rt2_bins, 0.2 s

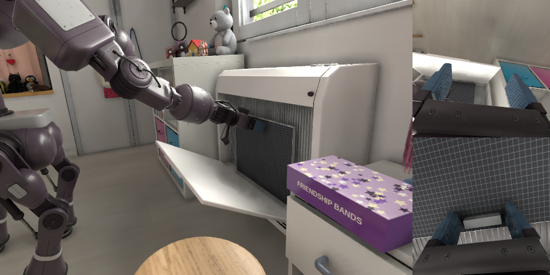R 970 -196 473, 91 1 -42, 0 100 1, 77. L 457 -35 696, 0 0 -100, 0 100 0, 94. Camera 438 -1027 707, 34 90 -27, 93 -37 -6

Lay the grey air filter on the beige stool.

0 128 128 128 128 128 128 154 128 128 128 128 128 128 0
